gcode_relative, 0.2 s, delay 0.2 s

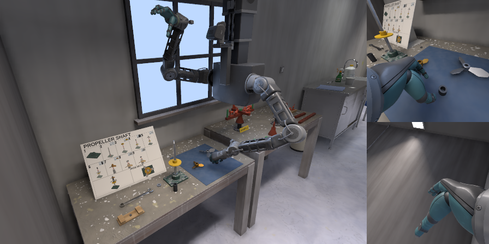R 566 4 936, 70 42 -57, 56 18 81, 96, tips 15 -12 123, 21 106 124, 4 106 125, -13 107 122. L 214 50 48, -31 -38 -87, -77 64 -1, 32, tips 15 -15 124, 15 -79 125, 6 -44 74, -10 -40 66. Base. Camera 1126 895 851, -55 -74 -37, -79 61 -3

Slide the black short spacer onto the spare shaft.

T2 G91 G1 X-12.1 Y-8.4 Z-7.8 A0.0 B0.0 C0.0 S24.1
T2 M100 (thumb) 0.1 -2.2 0.0
T2 M100 (index) 0.0 2.4 0.1
T2 M100 (middle) 0.0 0.0 -1.1
